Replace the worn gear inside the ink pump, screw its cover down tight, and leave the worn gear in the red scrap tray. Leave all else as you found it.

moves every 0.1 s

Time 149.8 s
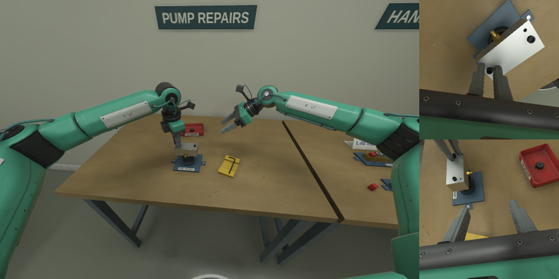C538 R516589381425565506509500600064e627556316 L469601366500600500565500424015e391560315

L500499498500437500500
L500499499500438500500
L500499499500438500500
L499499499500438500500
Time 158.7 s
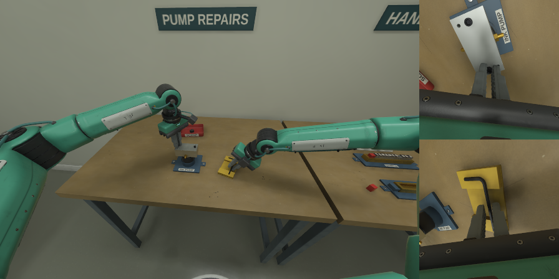C538 R526626355454587520578550463012e632546310 L469602366500600500432500427009e391562315

L499500499500563501500
L499500499500563500500
L499500499501562500500
L499500499501562500500
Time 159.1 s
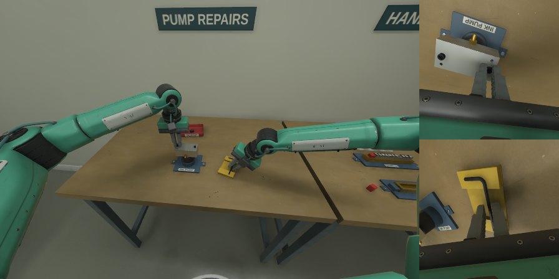C538 R526626355454587520578550463012e632546310 L469602366500600500400500508009e391562315

L499500499500563500500
L499500499500559501500
L499500499500537501500
L499500499500515500500
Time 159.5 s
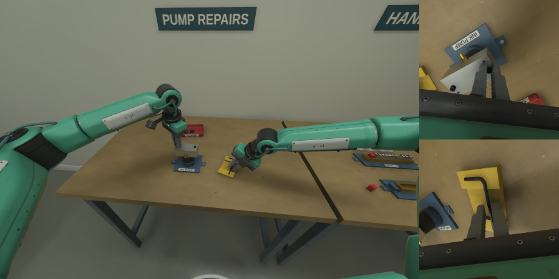C538 R526626355454587520578550463012e632546310 L469603366500600500433500574009e391562315

hold
hold
R499499499500500500488 L499500499500474500510
L499500499500449500506
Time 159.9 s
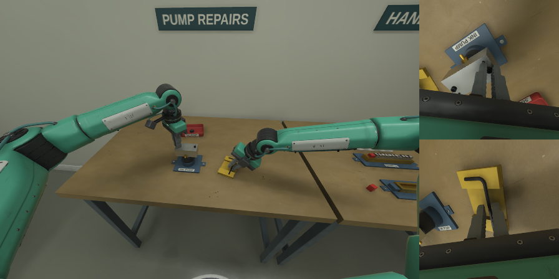C538 R526626355454587520578550463005e632546310 L468603366500600500426500568017e391563315

L500500499500438500500
L500499498500438500500
L500499498500438500500e502498501
L500499499500438499500
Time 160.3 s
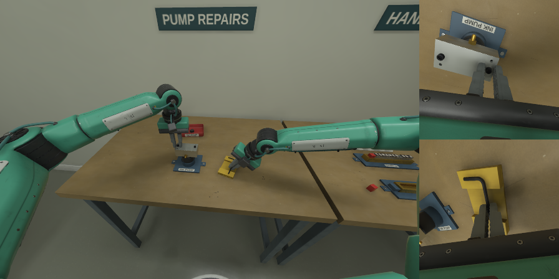C538 R526626355454587520578550463004e632546310 L469603366499600500401499485015e391562315

R500499499 L500499500500437499500
L499499499500437500500
L499499498500437500500
L500499499500438500500
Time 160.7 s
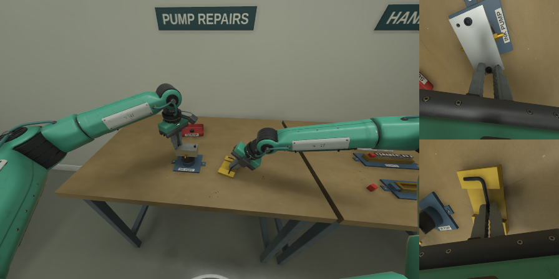C538 R527626355454587520578550463004e632546310 L469602366499600500450500413015e391562315

L500499499500438499500
L500499499500438499500
L499499499500437500500e499497499
L499499499500437500500
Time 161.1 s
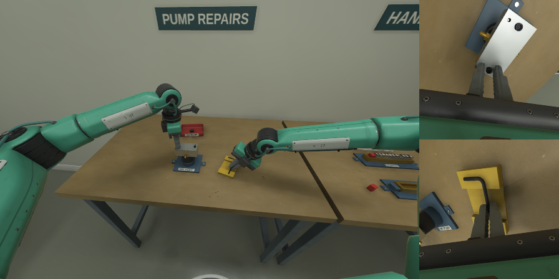C538 R527625355454587520578550463004e632545310 L469602366500600500536500407015e391561315

L499499499500438500500
L500499499500438500500
L500500499500438500500
L500499499500437500500
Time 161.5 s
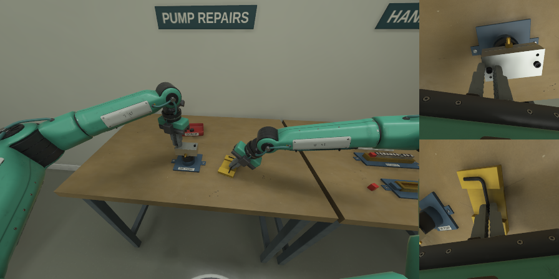C538 R527625355454587520578550463004e633545309 L469601366499600500595501470015e391560315

L499499499500438499500
L499499499500438499500
L499499498500437500500
L500499498500437500500
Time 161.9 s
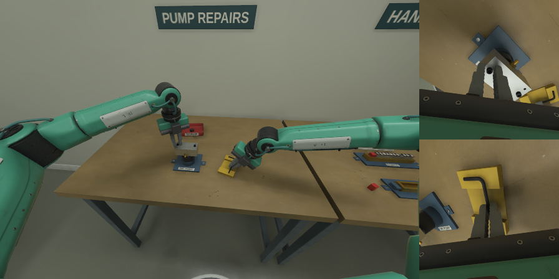C538 R527625355454587520578550463004e633545309 L468601366500600500583500556015e391559315

L500499499500437500500
L500500499500442500500
L500499499500463500500
L500499499500485500500
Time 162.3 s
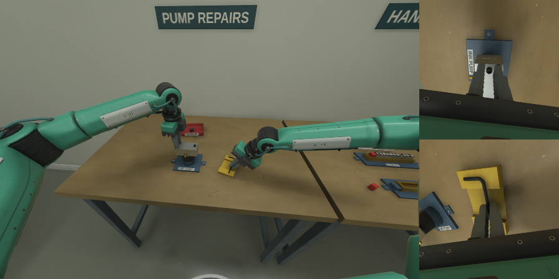C538 R527625355454587520578550463004e632545309 L469601366499600501521500598015e391559315

hold
hold
L499499499500526500485
L499499499500550500500
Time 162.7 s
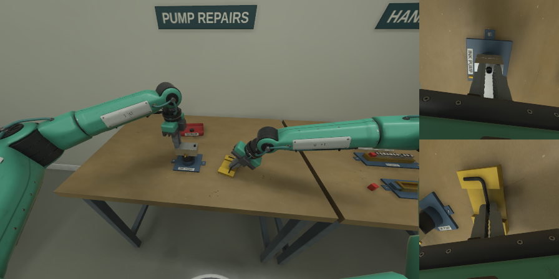C538 R527625355454587520578550463004e632545309 L469601366499600500531500595009e391559315

L499499499500562500500
L499499499500562500500
L499499499500562500500
L499499499500562500500
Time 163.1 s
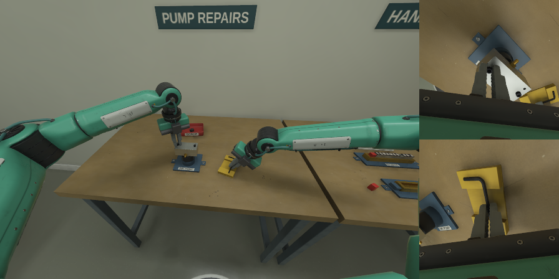C538 R527625355454587520578550463004e632545309 L469601366500600500593500536009e391560315

L499499499501563500500e500497500
L499499499501562500500
L499499499501562500500
L499499499500562500500
